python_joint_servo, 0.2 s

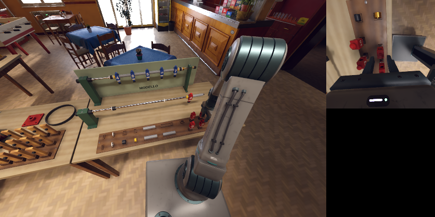R joints 24 23 -5 125 3 32 52, 415 -184 143, 0 0 -100, -99 -13 0, 36. Torso joints 537. Base. Camera 1 143 765, 65 -6 -76, -9 -100 0
arm.servo_j([0.411, 0.402, -0.080, 2.181, 0.060, 0.564, 0.904])
arm.gripper.move(0.036)
torso.move(0.537)
base.move(0.000, 0.000, 0.000)

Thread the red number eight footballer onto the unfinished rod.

arm.servo_j([0.413, 0.429, -0.077, 2.182, 0.065, 0.537, 0.900])
